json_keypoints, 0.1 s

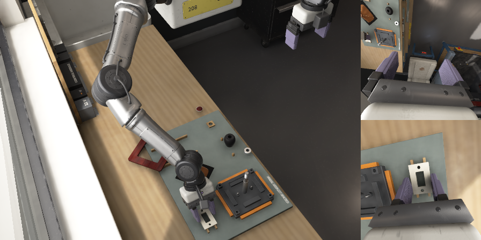R 658 -335 39, 50 0 -87, 0 -100 0, 43. L 497 92 443, 0 0 -100, 0 100 0, 94. Camera 1130 -570 1096, -61 24 -75, 44 90 -7
{"right": {"points": [598.5, -334.6, 142.7, 658.0, -303.5, 38.4, 658.2, -366.3, 38.7]}, "left": {"points": [497.1, 92.3, 563.4, 497.1, 149.3, 443.3, 497.1, 35.3, 443.4]}}

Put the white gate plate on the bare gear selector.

{"right": {"points": [598.8, -335.2, 147.8, 658.0, -308.7, 43.5, 658.9, -360.7, 43.7]}, "left": {"points": [497.2, 92.3, 563.5, 497.2, 149.3, 443.5, 497.2, 35.3, 443.5]}}
